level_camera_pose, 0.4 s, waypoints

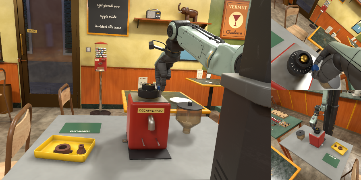R 118 149 799, -1 100 0, -12 0 99, 6, tips 14 38 148, 21 74 150, 8 52 79, -13 50 71. Camera 418, 1 21 98, 100 -5 0
R530537450499600500488500599006t500500500i500500500m500500500r500500500

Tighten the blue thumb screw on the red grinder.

R530537450500600500523500597000t512527491i505474490m500502497r500503496
